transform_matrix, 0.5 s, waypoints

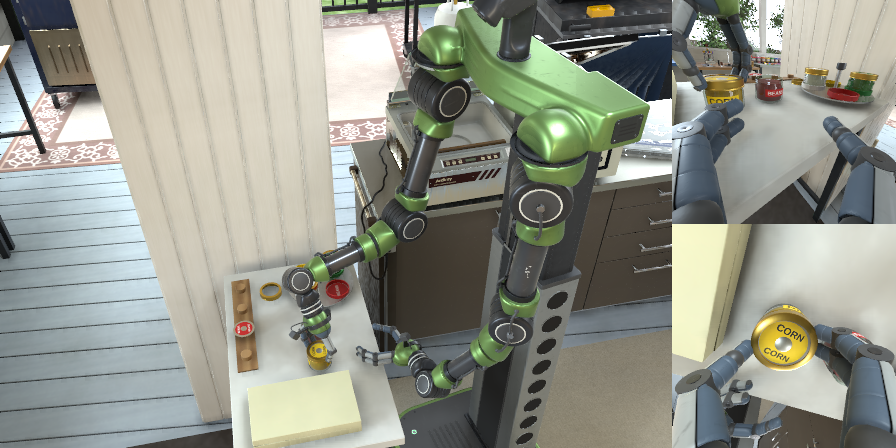R 483 -93 921, 0 -2 -100, 36 -93 2, 63, tips 0 -41 145, 12 39 146, -12 39 146. L 331 -91 898, 68 -73 -1, -73 -68 -1, 88, tips 0 53 146, 12 -52 147, -12 -52 147. Base. Camera 765 1059 2336, -23 -74 -63, -94 33 -5
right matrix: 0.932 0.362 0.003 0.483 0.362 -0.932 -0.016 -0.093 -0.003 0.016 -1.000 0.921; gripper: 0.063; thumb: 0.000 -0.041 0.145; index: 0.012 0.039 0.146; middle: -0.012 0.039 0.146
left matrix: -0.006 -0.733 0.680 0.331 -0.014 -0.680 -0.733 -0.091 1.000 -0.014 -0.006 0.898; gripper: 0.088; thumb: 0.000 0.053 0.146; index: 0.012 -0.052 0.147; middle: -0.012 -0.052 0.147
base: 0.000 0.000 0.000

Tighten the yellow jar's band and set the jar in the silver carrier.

right matrix: 0.762 -0.648 0.000 0.484 -0.648 -0.762 -0.008 -0.094 0.005 0.006 -1.000 0.915; gripper: 0.048; thumb: 0.000 -0.009 0.136; index: 0.012 0.013 0.141; middle: -0.012 0.013 0.141
left matrix: -0.005 -0.733 0.680 0.331 -0.014 -0.680 -0.733 -0.091 1.000 -0.013 -0.007 0.898
